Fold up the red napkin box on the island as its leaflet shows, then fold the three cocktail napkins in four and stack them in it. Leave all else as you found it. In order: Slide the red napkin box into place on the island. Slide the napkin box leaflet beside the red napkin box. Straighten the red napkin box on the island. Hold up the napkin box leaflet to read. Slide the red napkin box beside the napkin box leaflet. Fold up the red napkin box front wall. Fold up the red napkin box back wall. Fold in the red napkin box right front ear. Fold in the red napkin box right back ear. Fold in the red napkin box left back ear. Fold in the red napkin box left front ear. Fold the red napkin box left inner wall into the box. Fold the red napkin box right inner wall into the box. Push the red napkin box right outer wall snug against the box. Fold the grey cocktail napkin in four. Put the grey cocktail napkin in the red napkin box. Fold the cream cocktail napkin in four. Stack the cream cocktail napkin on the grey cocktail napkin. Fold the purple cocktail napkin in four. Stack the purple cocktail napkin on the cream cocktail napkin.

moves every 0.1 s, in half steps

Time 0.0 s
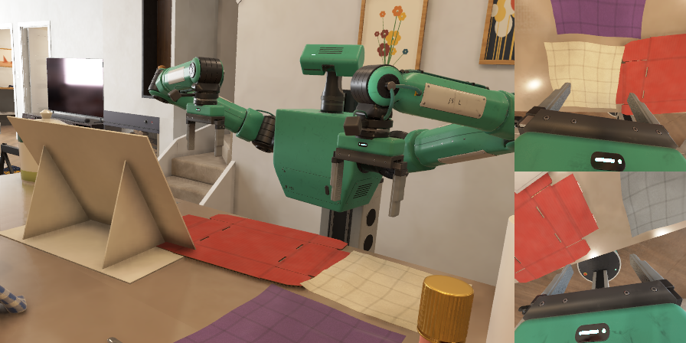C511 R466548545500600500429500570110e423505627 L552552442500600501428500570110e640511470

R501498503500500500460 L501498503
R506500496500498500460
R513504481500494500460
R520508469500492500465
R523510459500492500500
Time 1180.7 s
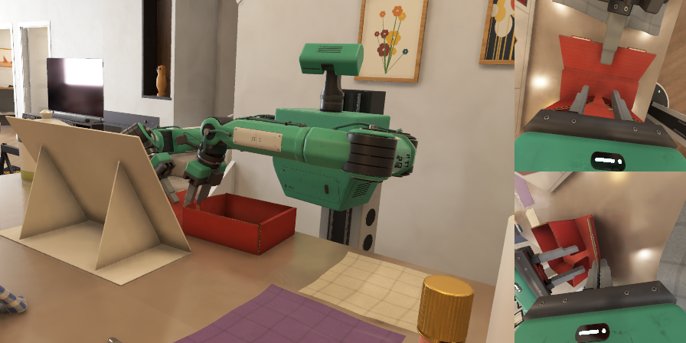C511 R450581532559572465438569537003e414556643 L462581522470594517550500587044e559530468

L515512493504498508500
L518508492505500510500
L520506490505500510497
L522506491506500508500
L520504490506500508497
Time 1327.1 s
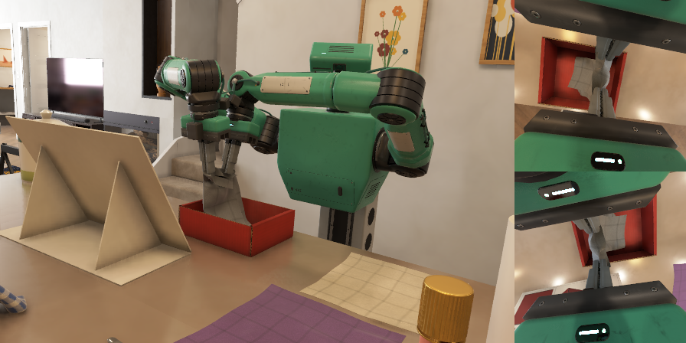C511 R475550499510599513582500442002e439496580 L484554512484596477419500558002e573501479

R515462495499500502500e520480490 L517462493497500501500
R517460493 L518460492
R517458493497500501500 L517460493
R517458493 L516460491499500502500
R517458493 L518460492
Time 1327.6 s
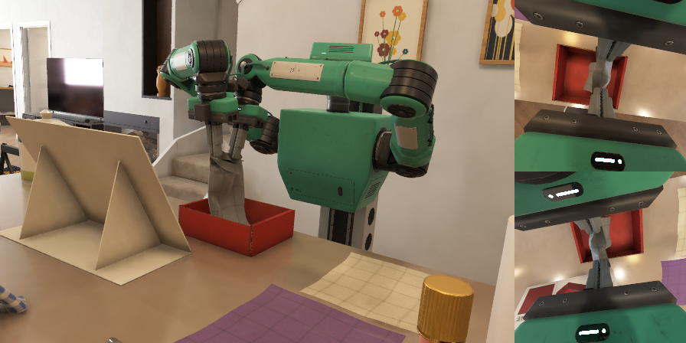C511 R479540497509599512582500442002e444491579 L488543509483595476419500558002e578497479

R518458492499500502500 L520458492497500501500
R518458492 L520458490
R520458492497500501500 L520458490
R522458491 L520458490
R522458491 L521458488497498501500e525482502
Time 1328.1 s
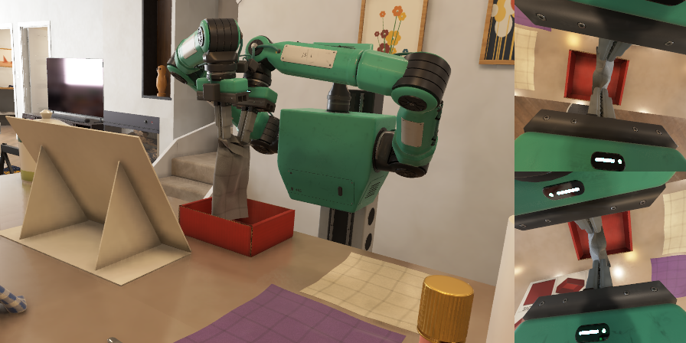C511 R484529494508599511582500442002e449487576 L493532506482595475419500558002e584493479

R526458488499498502500 L524458485
R526460488 L528460487
R529462485497500501500 L529462485499500502500
R529466483 L529464483497500501500
R533468484 L531468484
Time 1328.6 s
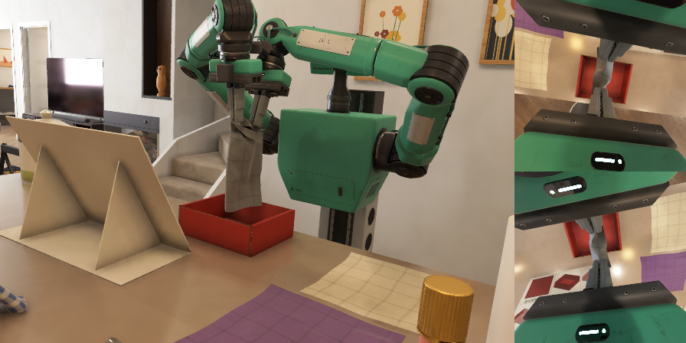C511 R491519490507599510582500442002e457483572 L500523502481594473418500558002e592489478

R536472483497500501500 L534472482
R536474481 L537476479
R537478479 L538478477499500502500
R538482477 L538480477
R538488477 L538486477e539502493
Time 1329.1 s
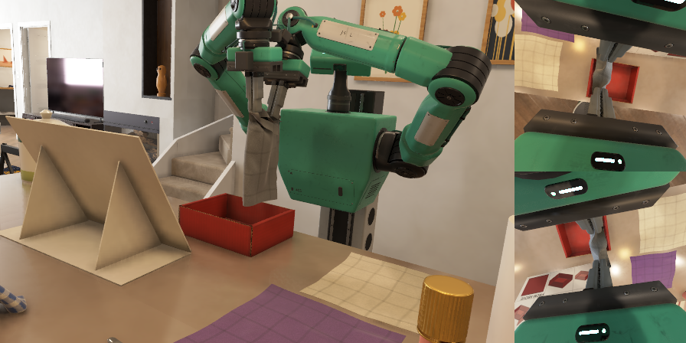C511 R500514484506599509582500442002e467481565 L510517496480594473418499558002e602489476

R538490477 L538490477498500499500
R537492479 L535492479
R537496479 L535494479
R535500479497500501500 L535498479
R535502479 L535502479
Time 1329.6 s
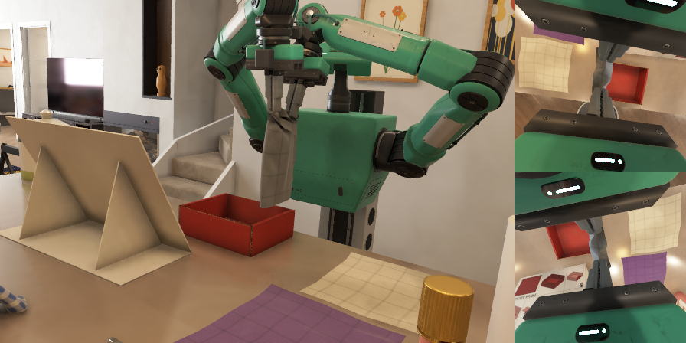C511 R510513477506599508582500442002e478483558 L520516489480594472419500558002e612491474

R534504482 L533506480
R531510484 L529510483
R527516484 L527514484
R522520487 L522518487
R516524491501500498500 L519524490e523514495
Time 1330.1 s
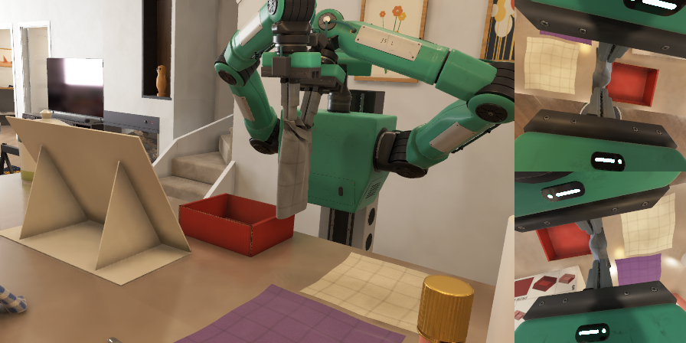C511 R518517472506599508582500442002e486486553 L527520484480594472419500558002e621496472

R513528494 L513526494501500498500
R509528499e503510491 L507526498
R504526501 L504528501
R501526503500500500500 L504528501
R501524503503500499500 L501524503502500501500
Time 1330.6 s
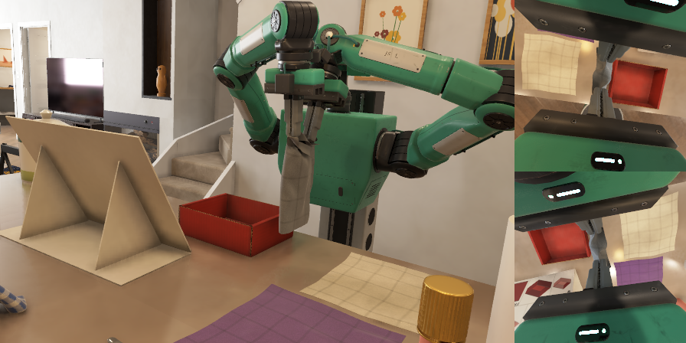C511 R520525471507599509582500442002e485488552 L529528483481594473419500558002e624499470

R501522503 L499522502503500499500
R499520504 L499520502
R498512506
hold
hold
